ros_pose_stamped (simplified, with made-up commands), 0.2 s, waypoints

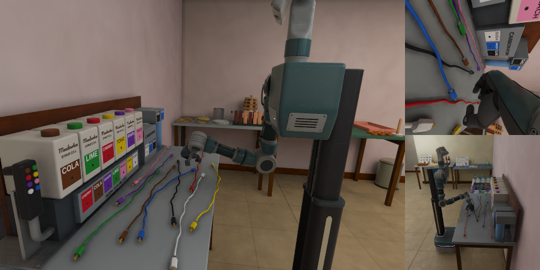R 424 -325 884, -30 -64 -71, 91 -41 -1, 16, tips 16 23 107, 18 64 106, 6 43 73, -10 40 65, -22 39 59. Base. Camera 255 768 1290, 11 -97 -23, -99 -12 3
pose: {position: {x: 0.4240, y: -0.3253, z: 0.8844}, orientation: {x: 0.774, y: 0.504, z: -0.324, w: 0.204}}
gripper: {position: 0.0163}
thumb: {thumb_x: 0.0163, thumb_y: 0.0226, thumb_z: 0.1066}
index: {index_x: 0.0178, index_y: 0.0644, index_z: 0.1061}
middle: {middle_x: 0.0061, middle_y: 0.0433, middle_z: 0.0727}
ring: {ring_x: -0.0100, ring_y: 0.0403, ring_z: 0.0651}
little: {little_x: -0.0217, little_y: 0.0391, little_z: 0.0587}
base: {forward: 0.0000, left: 0.0000, turn_left: 0.000}

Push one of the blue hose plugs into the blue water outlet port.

pose: {position: {x: 0.4239, y: -0.3257, z: 0.8851}, orientation: {x: 0.774, y: 0.503, z: -0.325, w: 0.207}}
gripper: {position: 0.0175}
thumb: {thumb_x: 0.0166, thumb_y: 0.0242, thumb_z: 0.1062}
index: {index_x: 0.0168, index_y: 0.0693, index_z: 0.1075}
middle: {middle_x: 0.0061, middle_y: 0.0438, middle_z: 0.0745}
ring: {ring_x: -0.0101, ring_y: 0.0404, ring_z: 0.0658}
little: {little_x: -0.0206, little_y: 0.0391, little_z: 0.0598}
base: {forward: 0.0004, left: -0.0004, turn_left: 0.001}
